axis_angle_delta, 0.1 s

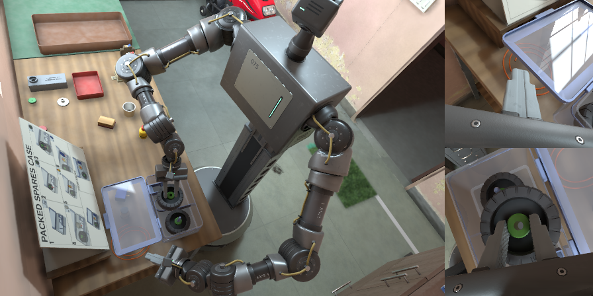R 442 43 148, 19 47 -86, 92 -39 -1, 27. L 611 200 124, 41 -71 -57, -87 -49 0, 0. Base. Camera 761 367 1169, -49 -32 -81, -78 57 26

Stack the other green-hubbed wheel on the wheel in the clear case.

right position: -0.2 4.2 -0.1; rotation: -0.76 -0.62 -0.21 0.1; gripper: 0.0
left position: 0.0 0.0 0.0; gripper: 0.0
base: 0.0 0.0 0.0
